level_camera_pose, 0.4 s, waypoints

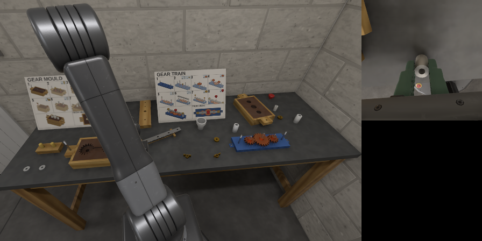R -197 671 431, 0 100 0, 100 0 10, 18. Base. Camera 705, 0 69 73, 100 0 0
R451668358500600500600500510018 B500500500

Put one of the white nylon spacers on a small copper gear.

R453648358500600500600500510000
